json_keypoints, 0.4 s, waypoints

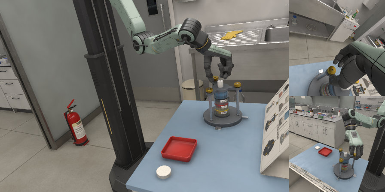R 647 -28 175, 0 0 -100, 50 87 0, 40, tips 20 25 149, 31 84 150, 8 85 150, -14 48 80. Base. Camera 1067 -914 562, -65 65 -40, 75 64 -19
{"arm": {"points": [647.6, -28.0, 295.0, 632.2, -54.3, 175.1, 662.4, -2.0, 175.0], "thumb": [19.7, 25.4, 148.7], "index": [30.5, 84.4, 150.0], "middle": [8.2, 85.3, 149.6], "ring": [-13.6, 48.3, 79.8]}, "base": [0.0, 0.0, 0.000]}

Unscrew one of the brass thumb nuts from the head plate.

{"arm": {"points": [633.8, -29.3, 293.9, 619.8, -54.0, 174.0, 647.9, -5.3, 173.8], "thumb": [19.1, 28.3, 148.4], "index": [30.5, 84.2, 149.8], "middle": [8.2, 84.3, 149.5], "ring": [-13.6, 48.3, 79.4]}, "base": [-0.1, 0.0, 0.000]}
